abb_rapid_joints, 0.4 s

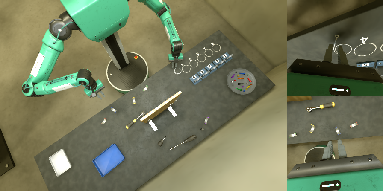R joints 42 65 -44 138 59 -98 -125, 454 -304 296, 34 -6 -94, 8 -99 9, 16. L joints -1 35 -13 110 38 -78 -10, 491 316 37, 28 -17 -94, 52 85 0, 16. Torso joints 791. Base. Camera 818 -134 1183, -22 7 -97, 57 82 -8
T_ROB_R: MoveAbsJ [42.0,64.9,-43.8,138.0,58.5,-97.5,-125.4], vmax, fine, tool0;
T_ROB_R: g_MoveTo 15.6;
T_ROB_L: MoveAbsJ [-1.3,35.2,-12.7,109.7,37.6,-78.4,-10.2], vmax, fine, tool0;
T_ROB_L: g_MoveTo 15.6;
Set_torso [790.8];
Set_base [0.0,0.0,0.0];

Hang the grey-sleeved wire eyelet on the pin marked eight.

T_ROB_L: MoveAbsJ [-1.7,35.2,-12.8,109.3,37.4,-77.7,-10.4], vmax, fine, tool0;
Set_base [0.0,-0.1,0.0];
